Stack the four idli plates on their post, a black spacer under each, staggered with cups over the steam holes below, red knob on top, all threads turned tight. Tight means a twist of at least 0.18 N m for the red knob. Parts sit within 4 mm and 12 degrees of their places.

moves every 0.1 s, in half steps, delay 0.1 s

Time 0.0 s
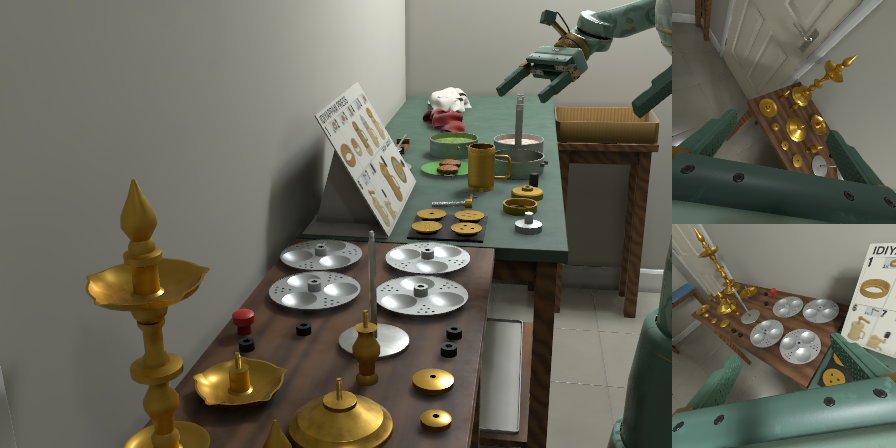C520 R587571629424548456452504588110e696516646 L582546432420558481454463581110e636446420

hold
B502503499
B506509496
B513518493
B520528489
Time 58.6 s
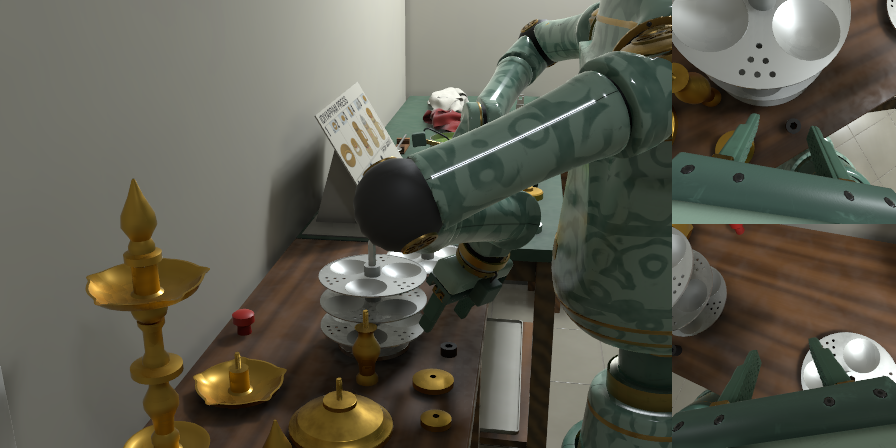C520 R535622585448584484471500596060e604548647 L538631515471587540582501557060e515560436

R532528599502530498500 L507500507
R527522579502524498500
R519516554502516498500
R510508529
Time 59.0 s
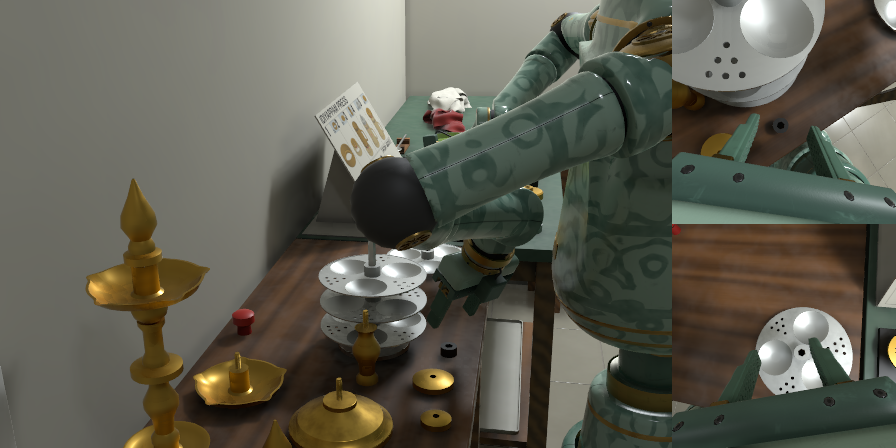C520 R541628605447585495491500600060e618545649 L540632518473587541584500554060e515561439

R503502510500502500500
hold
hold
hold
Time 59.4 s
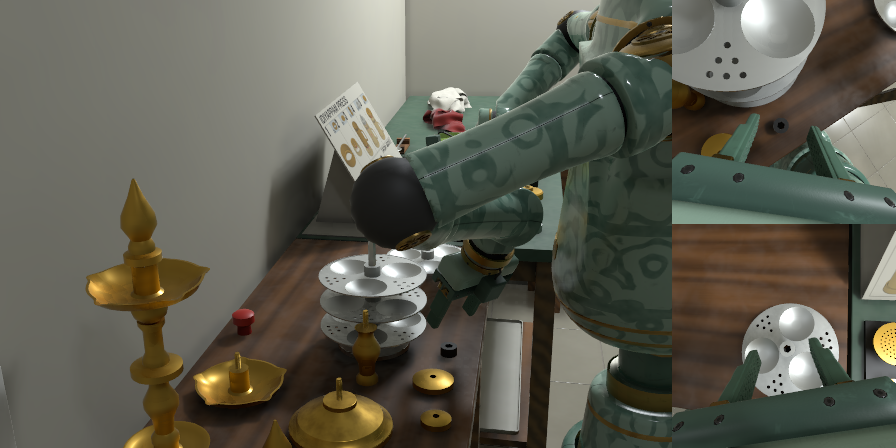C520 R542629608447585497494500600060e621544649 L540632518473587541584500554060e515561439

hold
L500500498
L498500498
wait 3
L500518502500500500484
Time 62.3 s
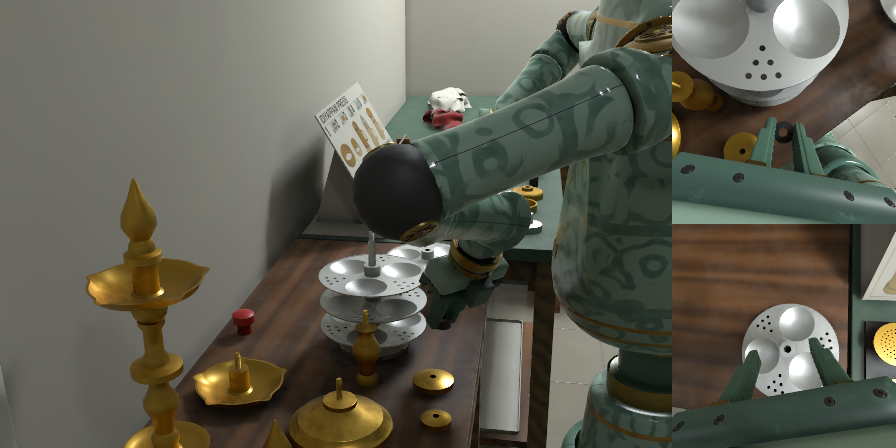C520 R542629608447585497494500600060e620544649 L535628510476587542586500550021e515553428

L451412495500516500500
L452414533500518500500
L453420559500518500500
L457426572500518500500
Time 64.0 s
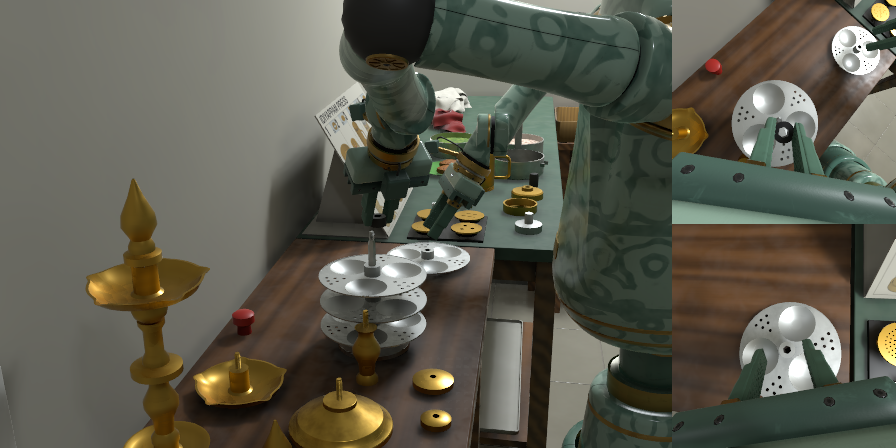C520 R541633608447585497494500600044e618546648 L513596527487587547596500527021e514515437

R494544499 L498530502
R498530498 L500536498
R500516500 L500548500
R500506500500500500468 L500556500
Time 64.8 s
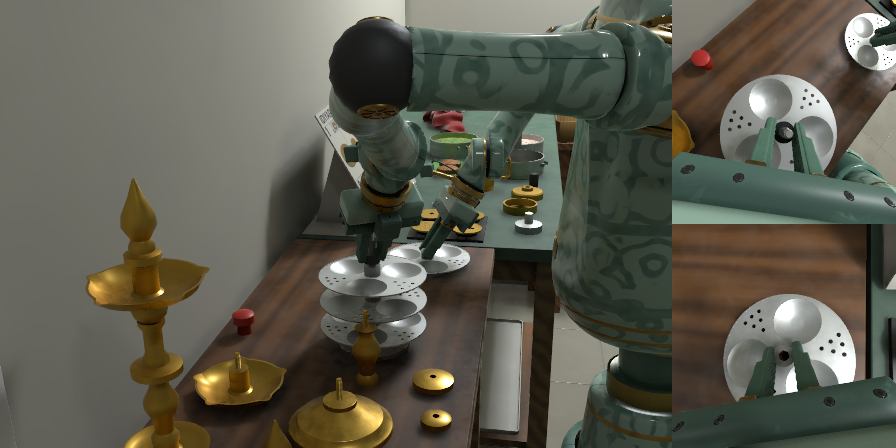C520 R540643608447585496493500600021e612551647 L511612529487587547596500527021e511528440

hold
L500500500
hold
hold
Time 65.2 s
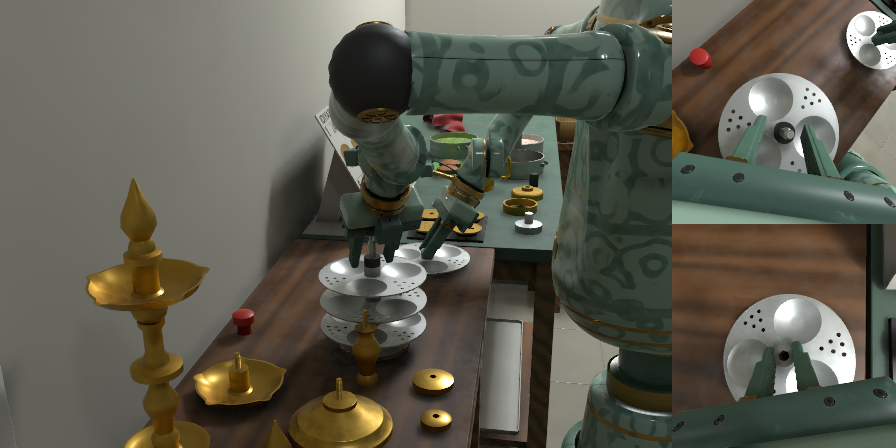C520 R540643608447585496493500600021e612551647 L511612529487587547596499527044e510528441

hold
hold
hold
R500498502
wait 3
R500472500 L507484479
R499444494500498500500 L512468456500498500516
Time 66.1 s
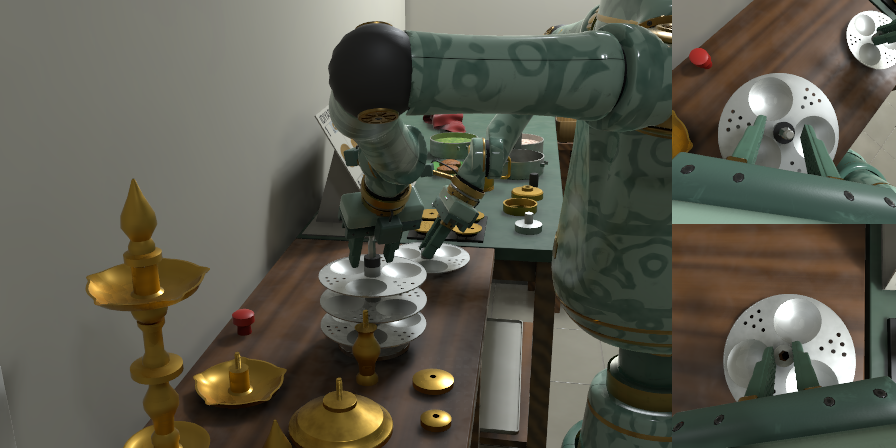C520 R540643609447585496493500600021e612551647 L511612529487587547596499527044e510528441

R493422475500492500500 L505460433502492502500
R485416450500484500500 L491468418503484504500
R474422429500474500500e476480503 L467490422503474504500
R468430415500468500500e451486499 L446512433504466503500
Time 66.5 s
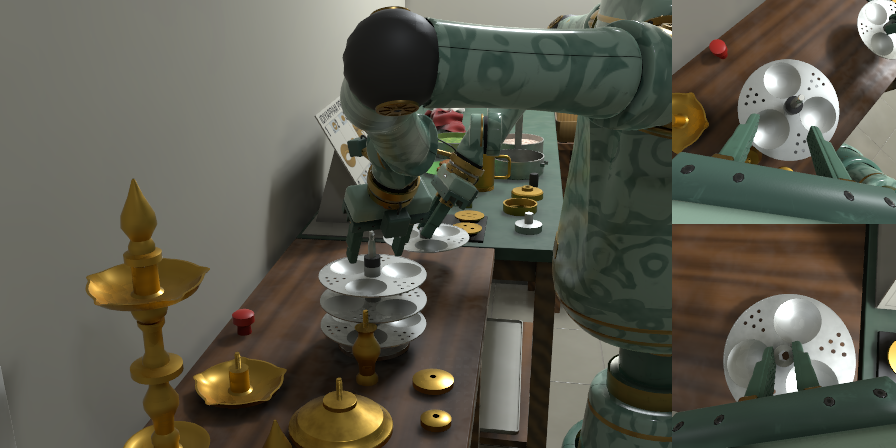C520 R538629604447585493487500599021e615546648 L512606517483586547594500533060e515524427

R466436410500466500500e439488496 L437524438505462505500
R468438410500468500500 L435524440505462505500
R469438407498468500500 L437522438505462505500
R469436407498466500500 L437522436505462505500
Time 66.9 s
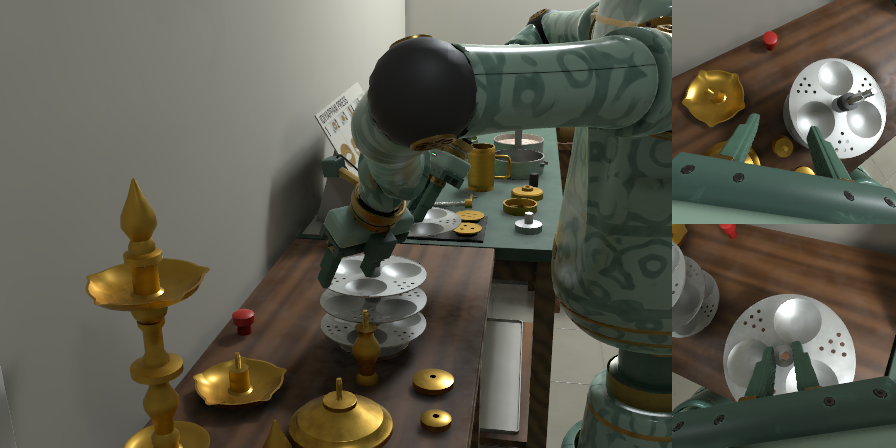C520 R531615586450585482465499594021e603543648 L500609504469584544583502556060e520530414

R468436410500466500500 L439522436505462507500
R468436410500466500500 L437524436505460507500
R470438411498468500500 L439524436505462505500
R472440415498470500500e426462464 L439522438505462505500
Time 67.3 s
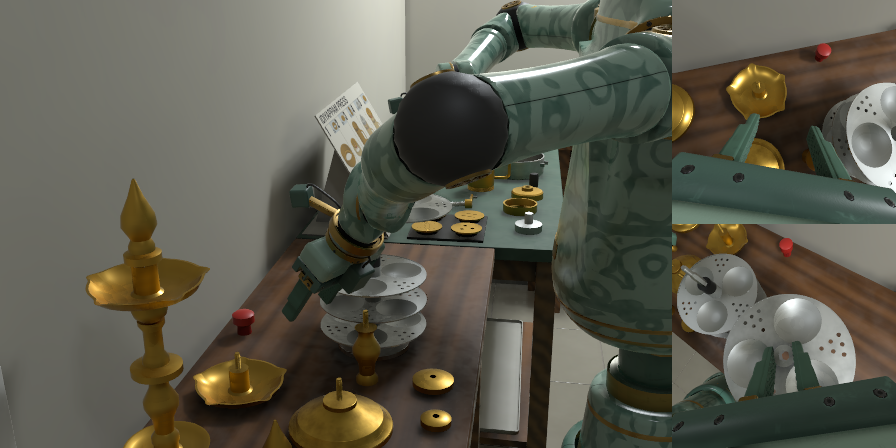C520 R525602567457585471443500582021e586538643 L486614491454581537564502576060e524536407

R479452432498474500500e443464467 L441522437505462507500
R483464452500482500500 L443520439505464507500
R493482475500490500500 L455516450503470506500
L469512466503478504500
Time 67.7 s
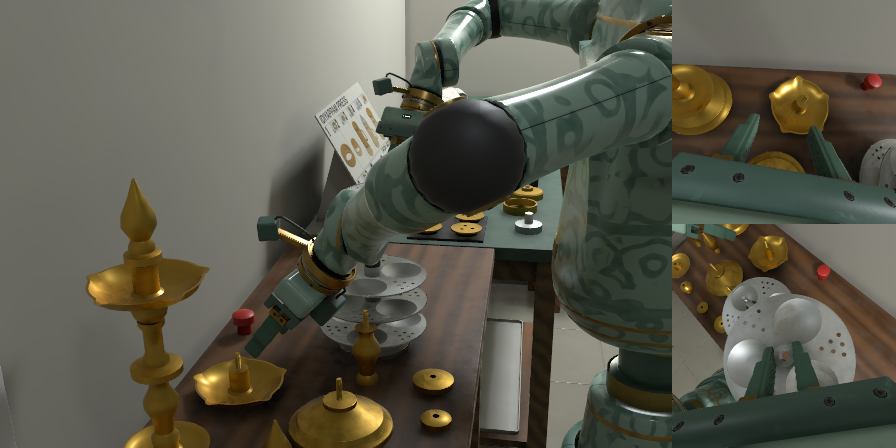C520 R520592553463585463429500571021e574531636 L473619478443578526542501591060e527540404

R502498502498500502500 L484506484
L495500495
hold
R500500500
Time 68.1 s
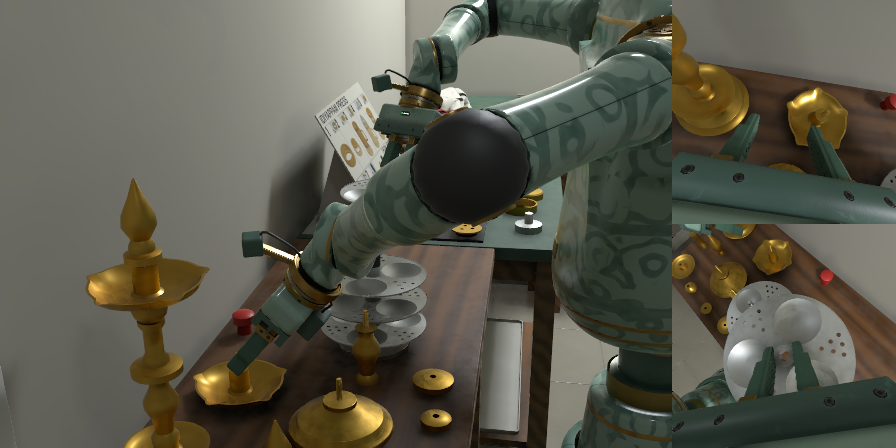C520 R519591552463585462428500570021e573531636 L469621473439576521533500594060e527542404

hold
hold
R502500500
L502498502
hold
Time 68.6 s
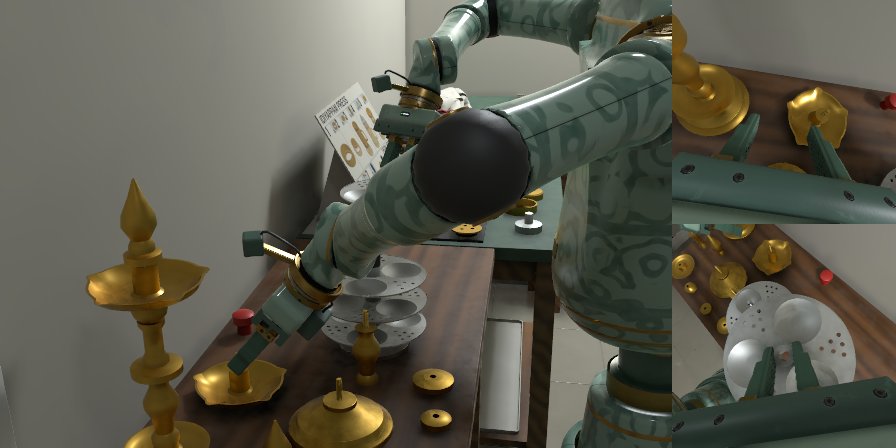C520 R519591552463585462428500570021e573531636 L469621473439577521533500594060e527542404

hold
hold
R491500475
R481502446
R473504421
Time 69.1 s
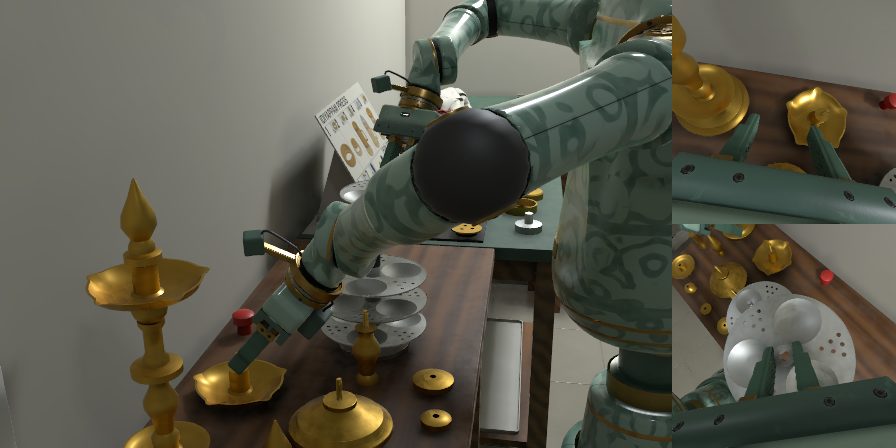C520 R519591550463585462428500570021e571531635 L469620473439576521533500594060e527542404

R470502411
R470502411
R473506421
R483516450
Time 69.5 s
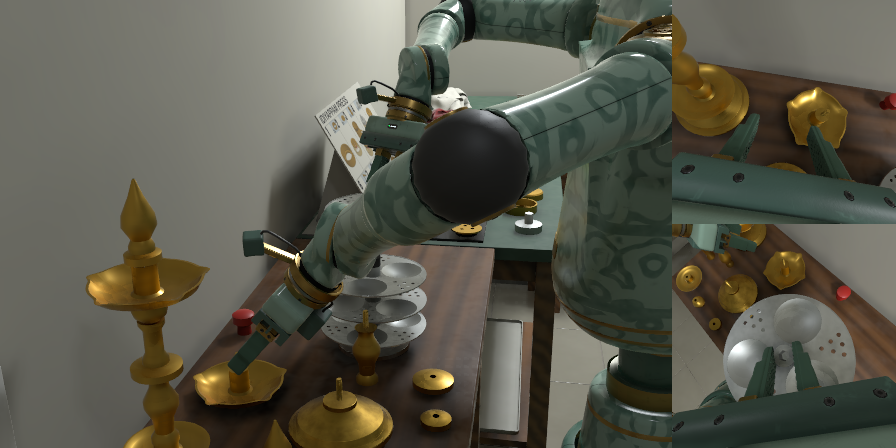C520 R513593533463585462428500570021e557531621 L469621473439577521533500594060e527542404

R493524481
R500530498
R502532502
R502534500
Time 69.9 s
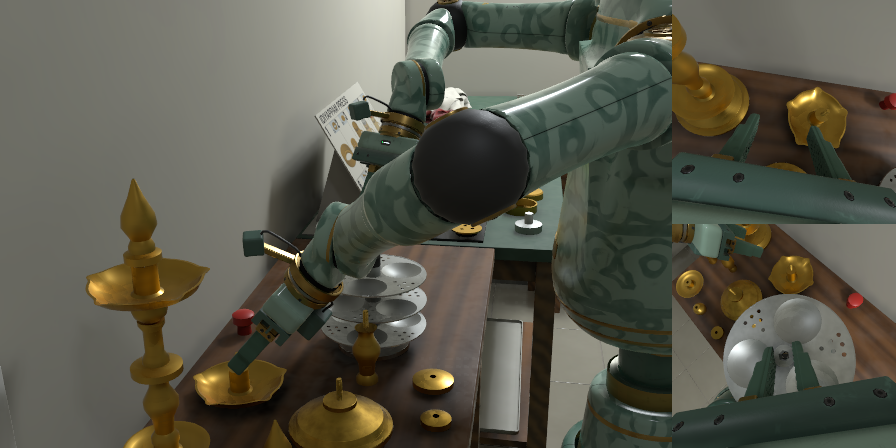C520 R510597526463585462428500570021e552535615 L469620473439577521533500594060e527542404

R502532500
R500530502
R500524502
R500514502
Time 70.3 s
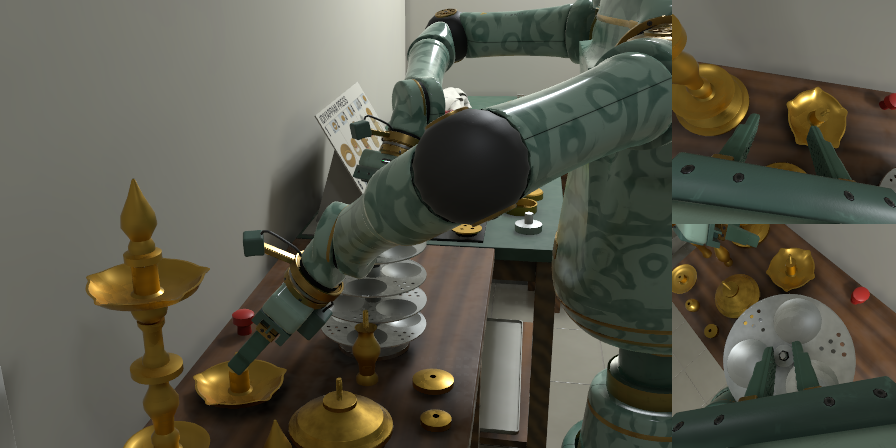C520 R510604526463585462428500570021e552540615 L469621473439577521533500594060e527542404

R500506502500500500523
hold
hold
hold
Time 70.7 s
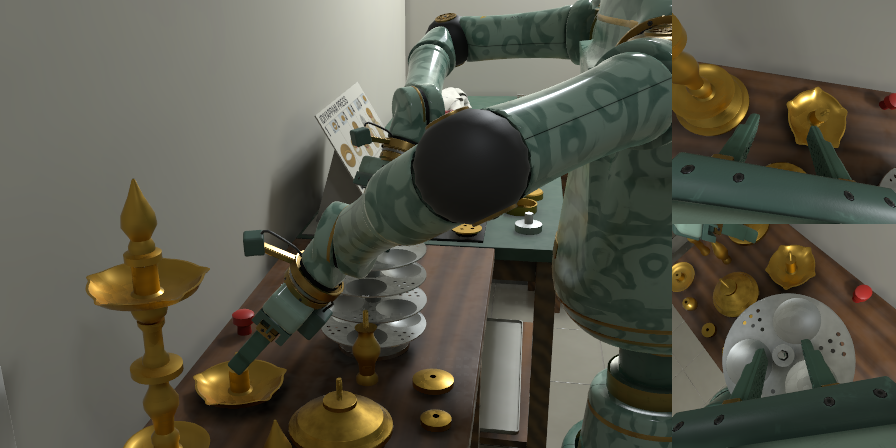C520 R510606526463585462428500569044e552541615 L469620473439576521533500594060e527542404

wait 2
R516484516 L487496526500506498514
R531466534500502500516 L475494554497514496500
R536460560500508502500 L462488580495520497500
R533466576498516502500 L456486595495524497500
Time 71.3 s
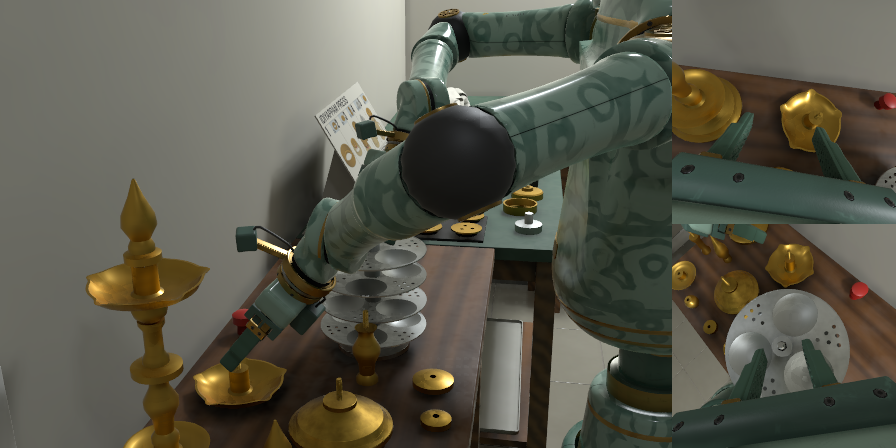C520 R513603530463585462429500570050e555539618 L467620478441577523537500593074e524541408

R517488582499526504500 L454488605497528494500
R499508581497536506500 L458492607497530494500
R489522580497538506500 L470500609497528494500
R487522582497538506500 L483510611497528494500
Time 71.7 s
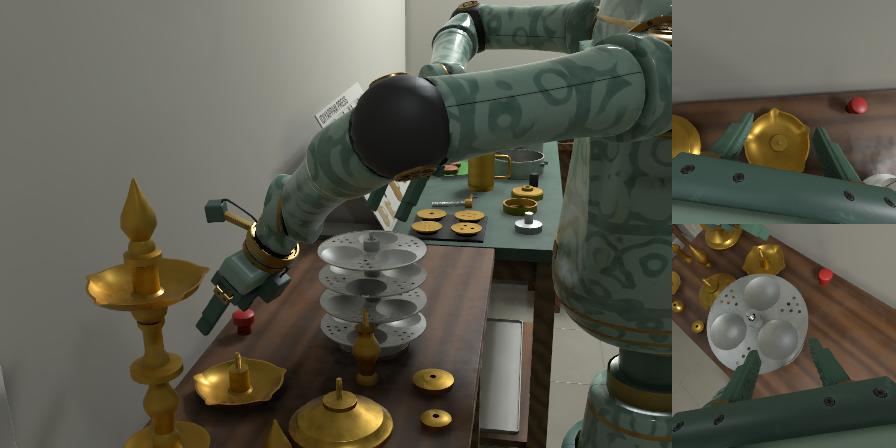C520 R517600546454583468442499581060e566538630 L457618499449580532554501584074e514537426

R487520584497540506500 L499518613497528494500
R489522582497540506500 L511526612496528497500e485514601
R489522580499538506500 L518532606495528497500e493524598
R488520578499536506500 L520532602497526494500
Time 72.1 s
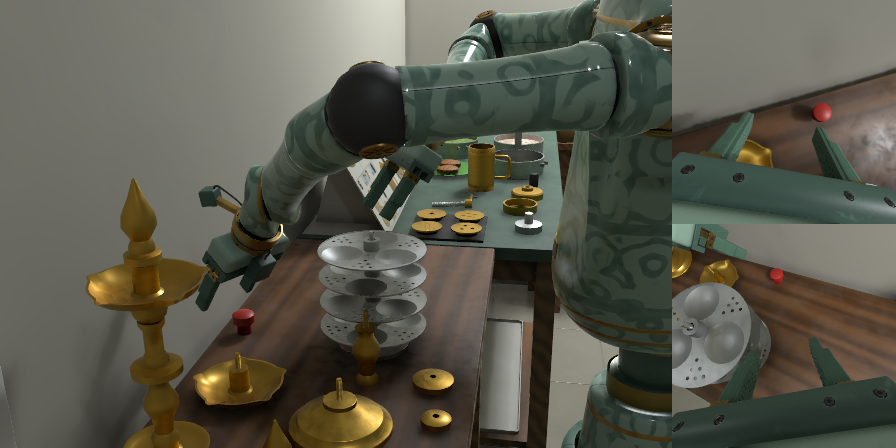C520 R514605563443580480467499594060e576543637 L456622523460583539570501571074e509538447

R490514564499530506500 L517524584497520496500
R496510545499522504500 L514518559498514498500
R497504523 L506510529500508498500
hold
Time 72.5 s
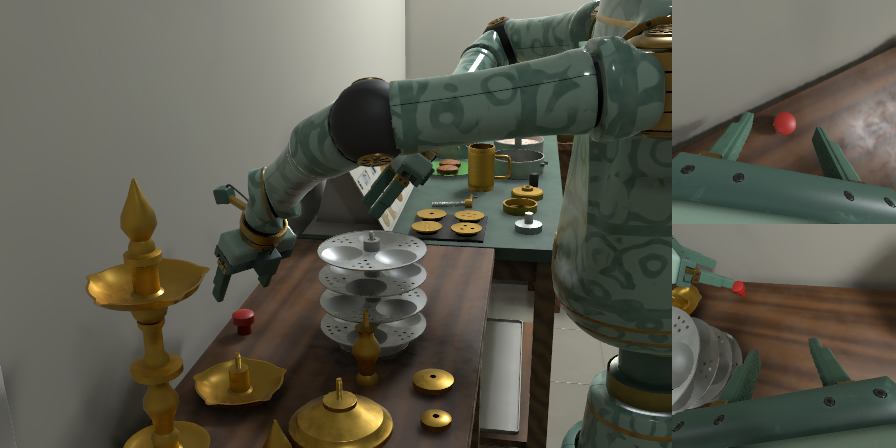C520 R512608576437577492488500599060e583546641 L460627541468585542580501560074e510545463

hold
hold
hold
hold
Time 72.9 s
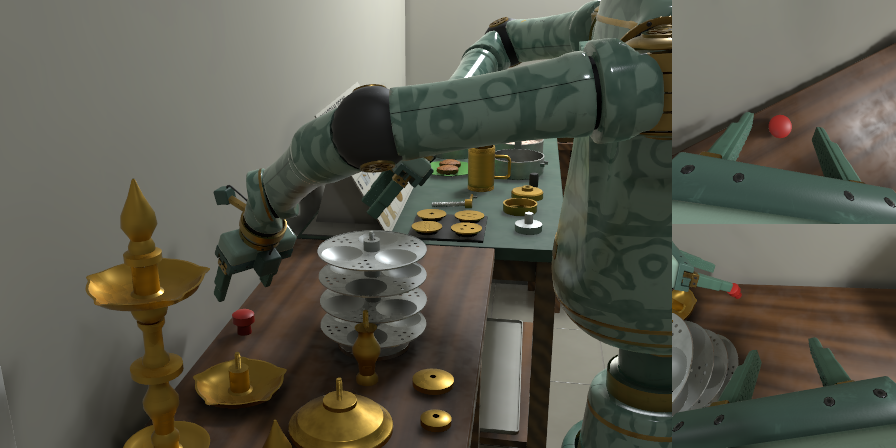C520 R512608577436577493489500599060e583546641 L460628542469585543581500559074e511547464

hold
R502498498 L500498498
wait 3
L498518502500500502484
L497538505
L495552507
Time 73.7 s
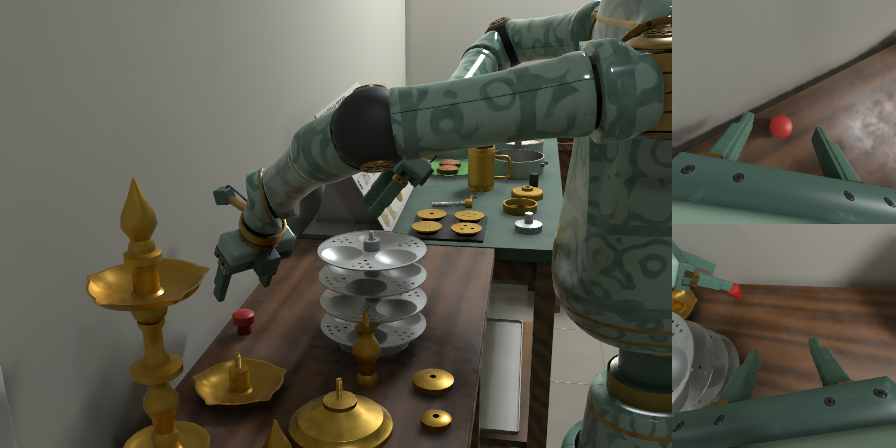C520 R512608577436577493489500599060e583546641 L459629542469585543581500559060e511548464

L493552507
L497544506
L498532502
L500516500
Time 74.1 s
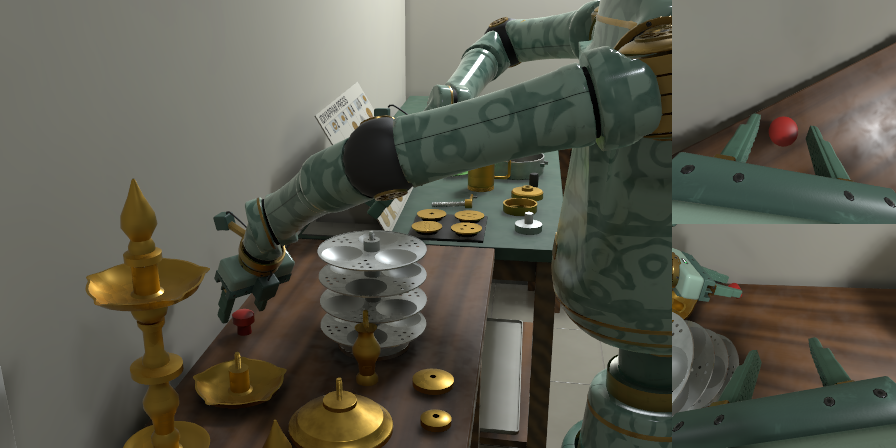C520 R512608577437577493489500599060e583546641 L459640543469585543581500559058e514557469

hold
hold
hold
hold
L500498500500500500466
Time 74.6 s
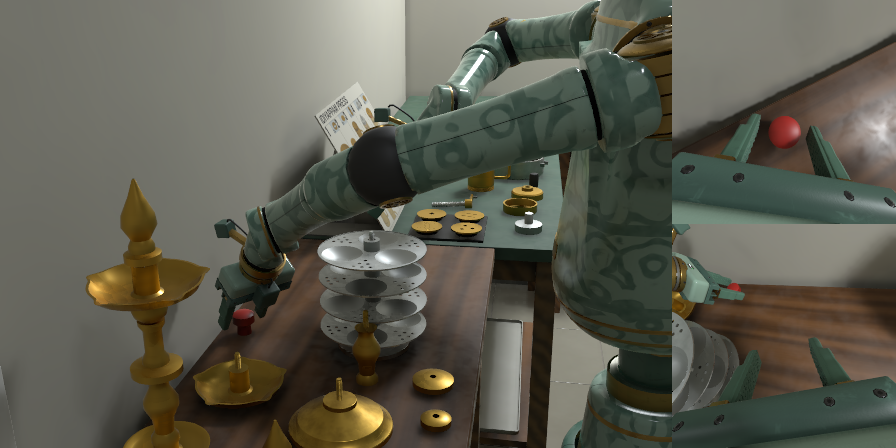C520 R512608577436577493489500599060e583546641 L458642543469585543581500559058e515559470

hold
hold
hold
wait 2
L502484498
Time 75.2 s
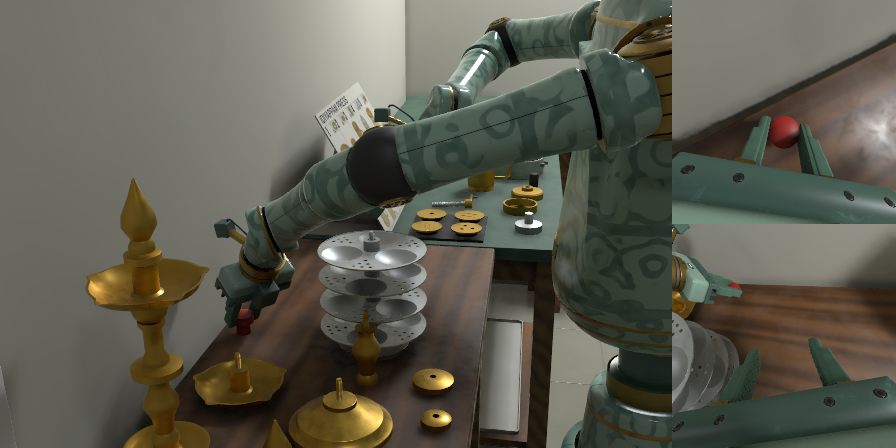C520 R512608577436577493489500599060e583546641 L458642543469585543581500559034e515559470

L502458498e486460486
L504434481e477434465
L508418457
L513416432500498498500
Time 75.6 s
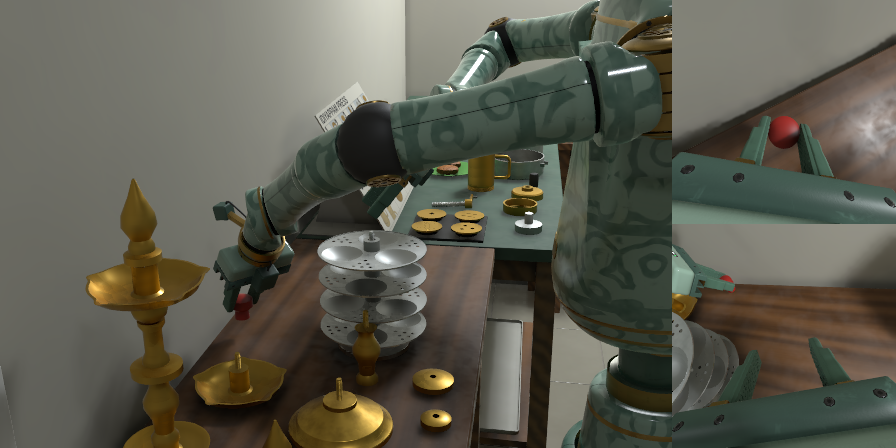C520 R512608577436577493489500599060e583546641 L459632541468585543581501559034e512552466

L516416421
L517422417500498498500
L517422417500498500500e508430410
L519422419500496500500
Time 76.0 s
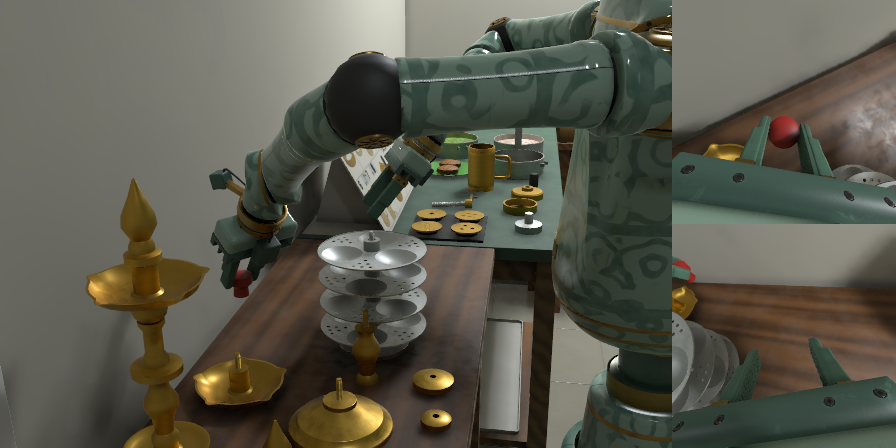C520 R512608577436577493489500599060e583546641 L461616524468585542580500561034e509536447

L523420420
L540424440498496498500
L566434477498494498500
L583452517500492500500
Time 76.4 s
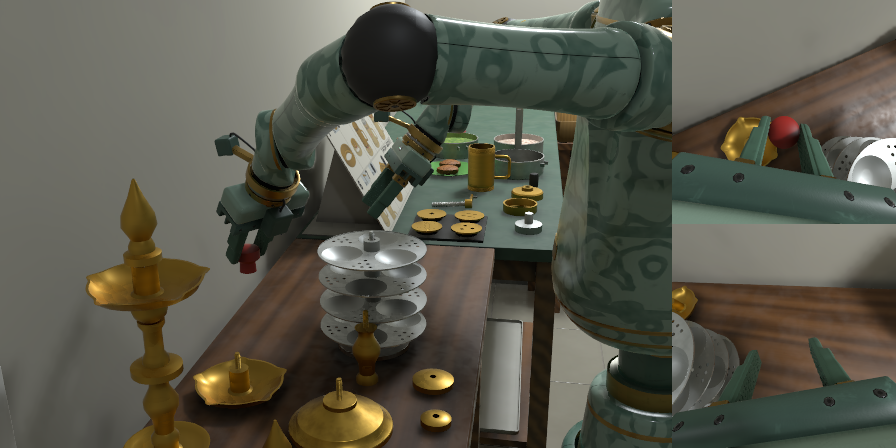C520 R512608577436577493489500599060e583546641 L468600510466585541578500563034e514523430

L589468546500492500500
L591480562500492500500
L592482568500492500500
L590484567500492500500
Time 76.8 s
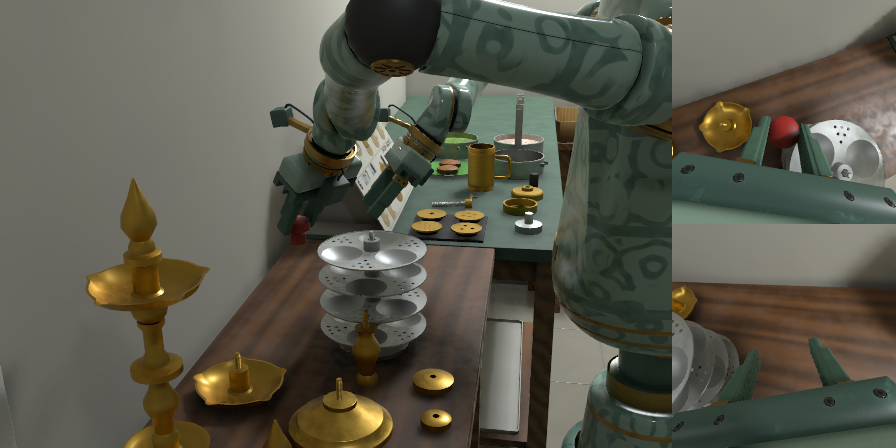C520 R512608577436577493489500599060e583546641 L486594520464585539574501567034e515516432

L590484567500492498500
L578486558500494498500
L560490544500496500500
L538494527500496500500
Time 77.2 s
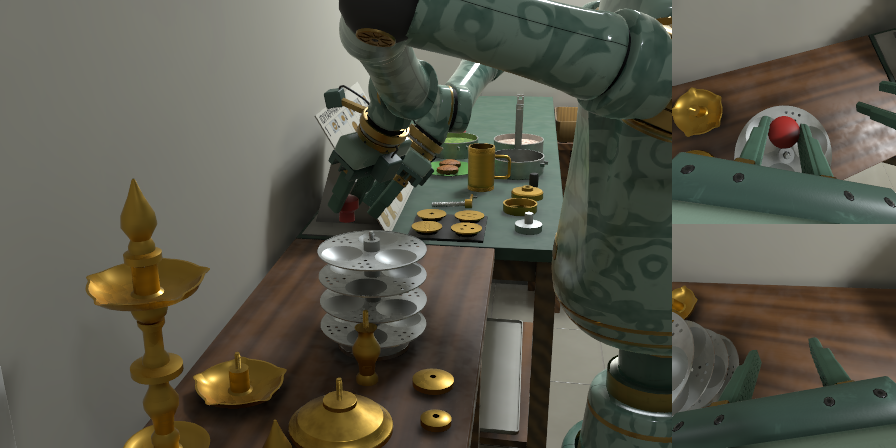C520 R512608577436577493489500599060e583546641 L503591533462585537570501571034e513511447

hold
hold
hold
L500500500
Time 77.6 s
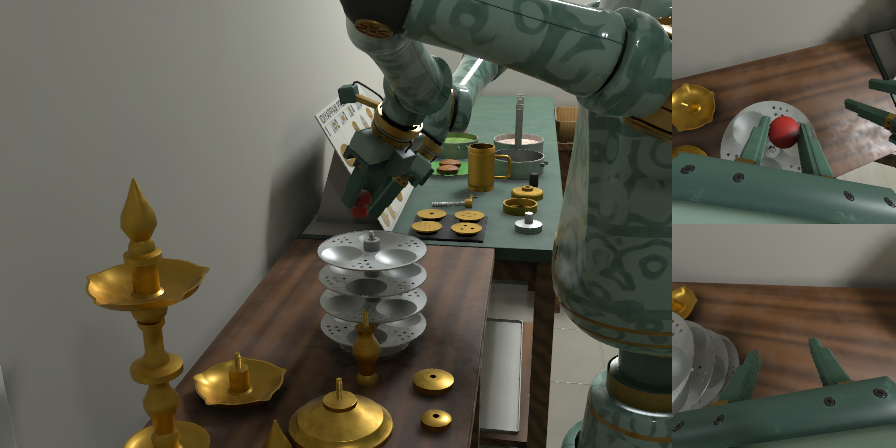C520 R512608577436577493489500599060e583546641 L507590535462585536569501572034e514509452

L502500498
L510504486
L517510476502500500500
L520516471
L519518473
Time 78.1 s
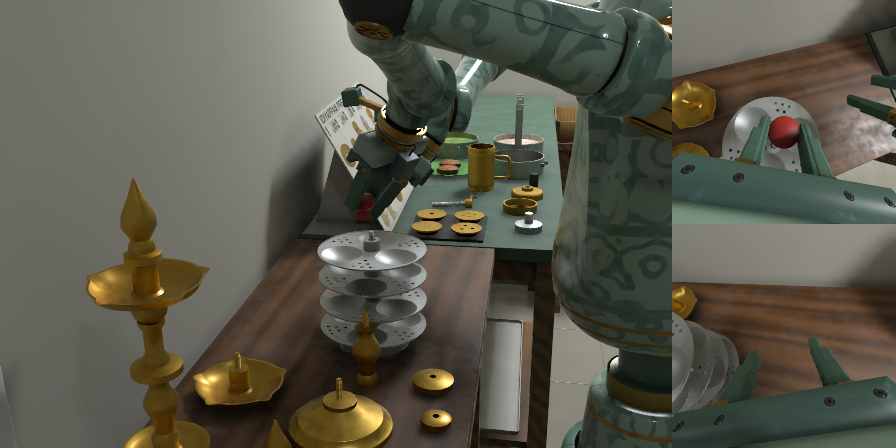C520 R512608577436577493489500599060e583546641 L508591533462585537569500572034e513510450

L512520482
L505518493
L502516500
L500514500
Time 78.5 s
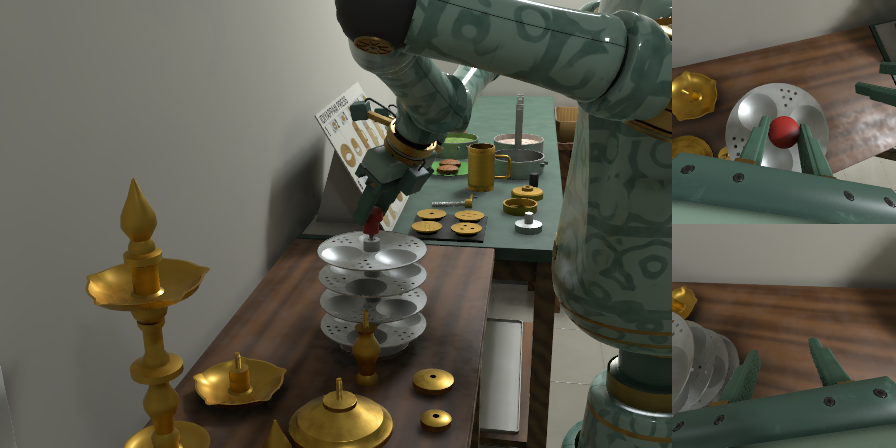C520 R512608577436577493489500599060e583546641 L511595529462585537569500572034e513513448

L500508500
hold
hold
L500502498500500500518
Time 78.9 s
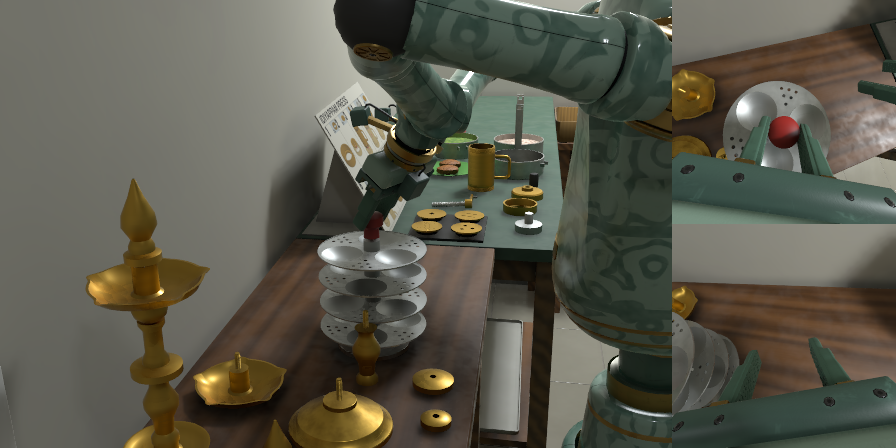C520 R512608577436577493489500599060e583546641 L511597529462585537569499572034e512514448

hold
L500502500
hold
hold
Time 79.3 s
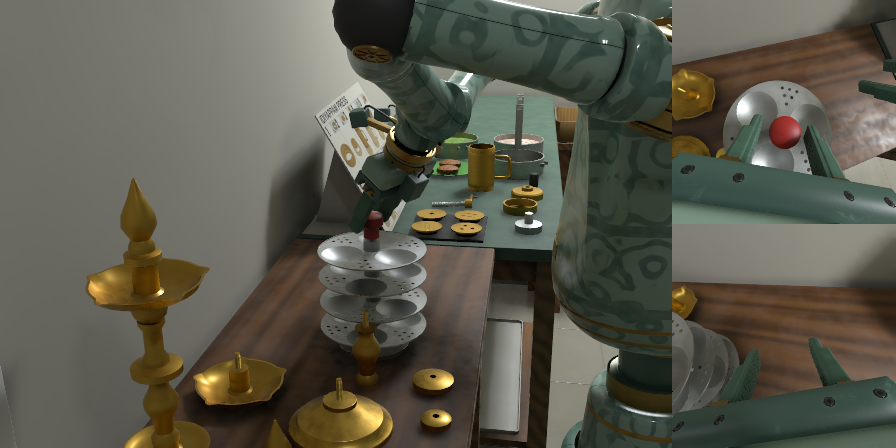C520 R512608577436577493489500599060e583546641 L511597529462585537569499572052e512515448

hold
L500500498498500500500
L500500498493500495500
L502500498486500486500
L502500500479500479500
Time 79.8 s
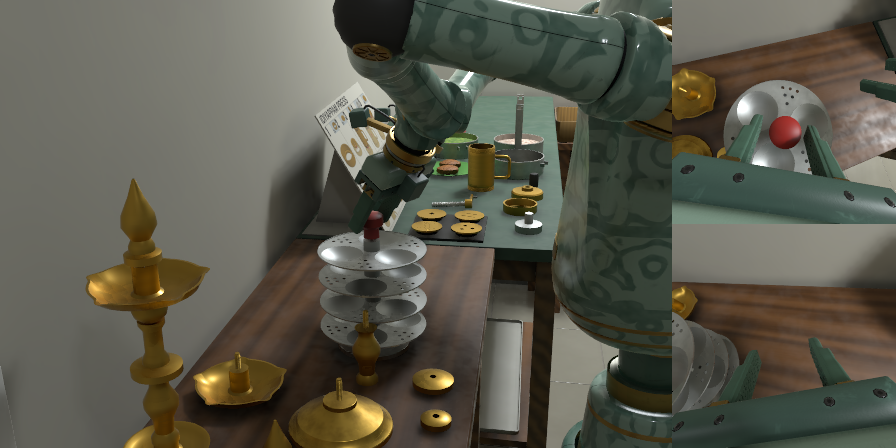C520 R512608577436577493489500599060e583546641 L511597529463586536569500572052e512514449

L504502499476500475500
L504500497474500473500
L504500497474500471500
L504498497474500471500
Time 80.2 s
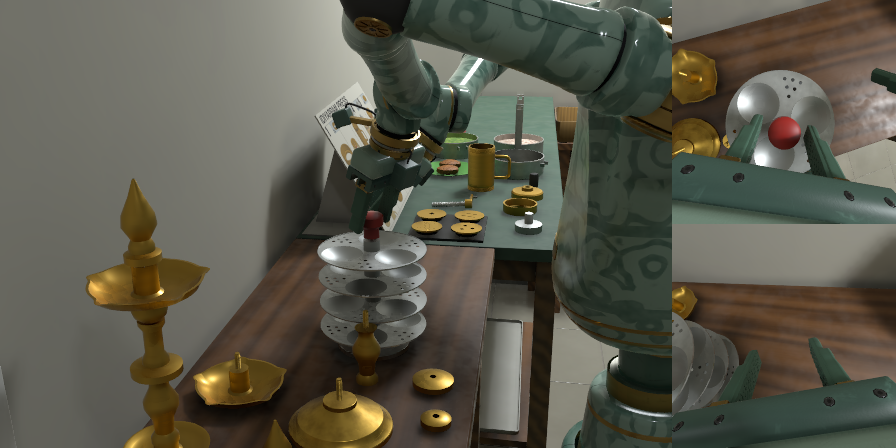C520 R512608577436577493489500599060e583546641 L511598528478595521569500572052e514509455

L506498497474500473500
L504498497479500479500e502500532
L504498499486500484500
hold
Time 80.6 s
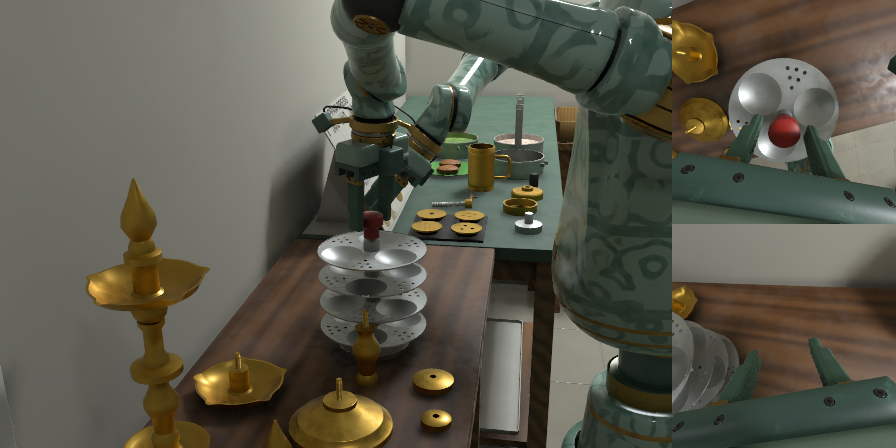C520 R512608577436577493489500599060e583546641 L511598528496600503569500572052e514509461

hold
L502500498
hold
L500500500500498500496
